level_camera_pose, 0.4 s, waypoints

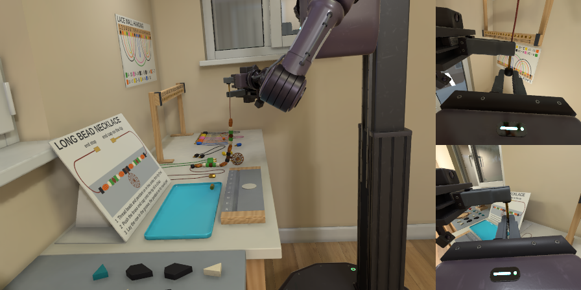R 38 132 1319, -77 0 -63, -63 1 77, 4. L 36 76 1313, -64 0 77, -77 0 -64, 17. Base. Camera 417, -2 24 97, 100 8 0
R510533580423500437437501577004 L509519578436500577423500436017 B500500500

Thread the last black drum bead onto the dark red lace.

R510533580423502437437501577000 L509520578435501576424500435009 B501500500
